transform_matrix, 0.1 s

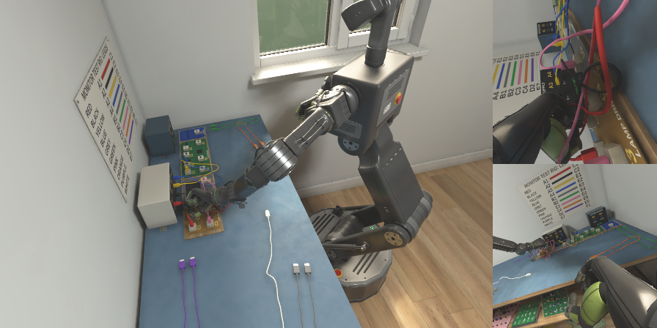R 275 1 134, -49 72 -50, 82 57 0, 9, tips 18 30 106, 18 64 108, 7 43 74, -10 40 66, -21 39 59. L 343 670 49, 26 83 -50, -96 26 -6, 1, tips 15 -34 107, 18 -57 109, 7 -45 62, -10 -43 56, -22 -42 51. Base. Camera -378 1005 898, 56 -52 -65, -72 -68 -9
right matrix: -0.282 0.823 -0.492 0.275 0.407 0.567 0.716 0.001 0.868 0.002 -0.496 0.134; gripper: 0.009; thumb: 0.018 0.030 0.106; index: 0.018 0.064 0.108; middle: 0.007 0.043 0.074; ring: -0.010 0.040 0.066; little: -0.021 0.039 0.059
left matrix: -0.080 -0.963 0.259 0.343 -0.494 0.264 0.828 0.670 -0.866 -0.061 -0.497 0.049; gripper: 0.001; thumb: 0.015 -0.034 0.107; index: 0.018 -0.057 0.109; middle: 0.007 -0.045 0.062; ring: -0.010 -0.043 0.056; little: -0.022 -0.042 0.051
base: 0.000 0.000 0.000

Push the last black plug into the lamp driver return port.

right matrix: -0.281 0.824 -0.493 0.275 0.408 0.567 0.715 0.001 0.869 0.000 -0.495 0.134; thumb: 0.017 0.029 0.106; index: 0.017 0.064 0.108
left matrix: -0.083 -0.963 0.257 0.343 -0.495 0.264 0.828 0.670 -0.865 -0.059 -0.498 0.051; gripper: 0.000; thumb: 0.019 -0.050 0.098; index: 0.022 -0.041 0.098; middle: 0.007 -0.045 0.063; ring: -0.011 -0.044 0.055
